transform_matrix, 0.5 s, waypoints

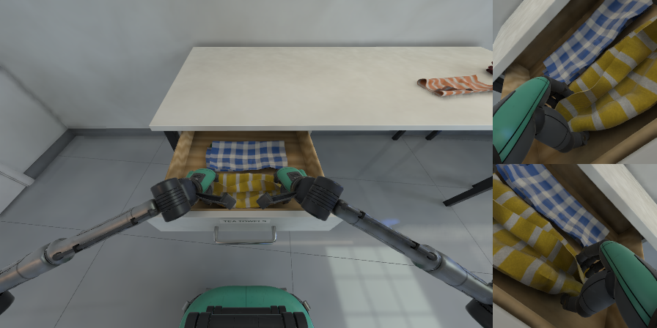R 460 -109 689, 7 0 -100, 99 14 7, 42, tips 15 18 124, 21 76 125, 4 75 125, -13 76 121, -28 78 109. L 458 108 685, 6 -1 -100, -99 12 -6, 42, tips 15 -18 124, 21 -75 125, 4 -75 125, -12 -76 121, -27 -78 109. Base. Head 0 35. Camera 209 0 1152, 62 0 -79, 0 -100 0
right matrix: -0.135 0.989 0.066 0.460 0.991 0.135 0.001 -0.109 -0.008 0.066 -0.998 0.689; gripper: 0.042; thumb: 0.015 0.018 0.124; index: 0.021 0.076 0.125; middle: 0.004 0.075 0.125; ring: -0.013 0.076 0.121; little: -0.028 0.078 0.109
left matrix: -0.123 -0.991 0.059 0.458 -0.992 0.123 -0.010 0.108 0.003 -0.059 -0.998 0.685; gripper: 0.042; thumb: 0.015 -0.018 0.124; index: 0.021 -0.075 0.125; middle: 0.004 -0.075 0.125; ring: -0.012 -0.076 0.121; little: -0.027 -0.078 0.109
base: 0.000 0.000 0.000
head: -0.001 0.618

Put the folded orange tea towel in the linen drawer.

right matrix: -0.137 0.986 -0.097 0.445 0.991 0.135 -0.020 -0.109 -0.007 -0.098 -0.995 0.691; gripper: 0.043; index: 0.021 0.075 0.126
left matrix: -0.123 -0.987 -0.105 0.444 -0.992 0.122 0.016 0.108 -0.003 0.106 -0.994 0.687; ring: -0.013 -0.075 0.122
